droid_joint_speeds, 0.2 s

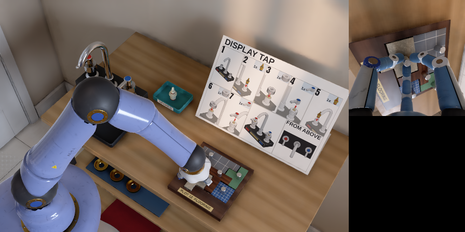R joints 44 29 -5 120 48 30 -47, 411 -270 37, 36 10 -93, 69 -70 19, 15, tips 0 -15 145, 13 7 144, -14 8 144. Torso joints 488. Base. Camera -199 -572 1212, 51 32 -79, 53 -85 0

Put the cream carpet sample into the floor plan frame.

[0.00, 0.00, 0.00, 0.00, 0.00, 0.00, -0.01, 0.87, 0.000, -0.015, -0.002, 0.015, 0.007, -0.002, -0.009, 0.004, 0.000, 0.000, 0.000, 0.000, 0.00]
